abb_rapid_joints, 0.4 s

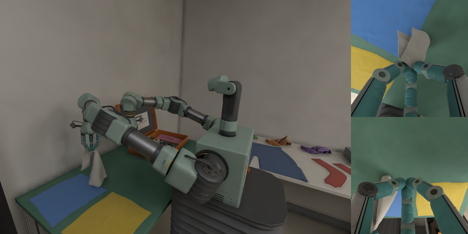R joints 107 7 -89 71 -115 117 59, 546 15 219, 3 4 -100, -83 55 0, 3, tips 0 -16 145, 6 -2 148, -6 -2 148. L joints 113 12 -117 43 -99 112 -43, 652 173 218, 3 5 -100, 83 -56 0, 2, tips 0 16 144, 5 0 147, -5 1 146. Torso joints 330. Base. Camera -75 623 622, 46 -84 -28, -87 -49 4
T_ROB_R: MoveAbsJ [106.9,7.0,-89.2,70.6,-114.7,116.8,59.3], vmax, fine, tool0;
T_ROB_R: g_MoveTo 3.0;
T_ROB_R: Set_thumb [0.0,-16.0,145.3];
T_ROB_R: Set_index [6.0,-2.2,148.2];
T_ROB_R: Set_middle [-5.7,-2.1,148.4];
T_ROB_L: MoveAbsJ [112.8,11.6,-117.0,43.4,-98.7,111.7,-43.4], vmax, fine, tool0;
T_ROB_L: g_MoveTo 1.7;
T_ROB_L: Set_thumb [0.0,16.2,143.8];
T_ROB_L: Set_index [5.4,0.0,146.7];
T_ROB_L: Set_middle [-4.6,1.4,146.4];
Set_torso [330.2];
Set_base [0.0,0.0,0.0];

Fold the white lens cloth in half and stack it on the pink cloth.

T_ROB_R: MoveAbsJ [107.4,4.5,-86.3,74.1,-115.6,117.9,73.5], vmax, fine, tool0;
T_ROB_R: g_MoveTo 0.0;
T_ROB_R: Set_thumb [0.0,-10.0,146.0];
T_ROB_R: Set_index [3.6,2.3,146.9];
T_ROB_R: Set_middle [-3.4,1.7,147.0];
T_ROB_L: MoveAbsJ [114.9,14.4,-117.1,47.7,-98.9,110.7,-50.0], vmax, fine, tool0;
T_ROB_L: g_MoveTo 14.3;
T_ROB_L: Set_thumb [0.0,8.1,139.6];
T_ROB_L: Set_index [-16.5,8.8,131.5];
T_ROB_L: Set_middle [16.5,9.3,132.3];
